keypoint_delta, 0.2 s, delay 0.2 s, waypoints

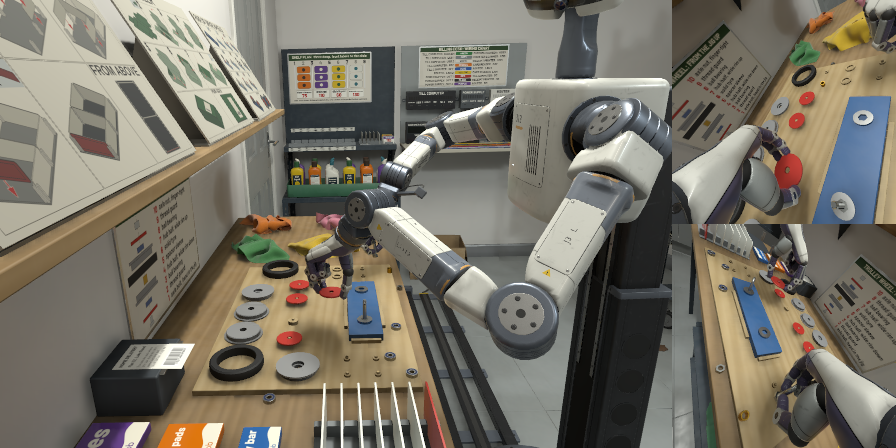R 89 455 1192, 0 100 -1, -75 -1 -67, 0, tips 18 35 106, 19 53 108, 7 44 67, -10 40 59, -21 40 54. L -18 423 908, -1 100 -1, 79 0 -61, 43, tips 16 -19 124, 24 -78 125, 6 -77 125, -10 -42 57, -22 -42 51. Base. Camera 522, -1 29 96, 100 2 0

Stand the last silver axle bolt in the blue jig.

R479472431495500496501499491t501505498i501494496m500500497r500501497l500501498 L544501490490499509512499492t501489498i499506499m500504499r501501501l501501500 B500500500
